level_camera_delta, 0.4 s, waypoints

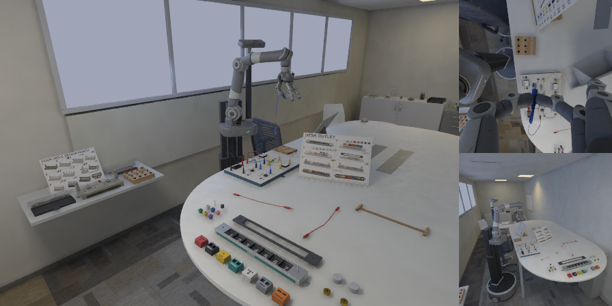R 389 317 2013, 3 100 4, 62 2 -78, 4, tips 0 -16 159, 30 106 172, 0 11 161, -30 95 176. Base. Camera 798, -1 35 94, 100 2 0

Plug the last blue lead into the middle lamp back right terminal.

R405499363488506517496t500516489i500501499m500476483r500501500 B500500500
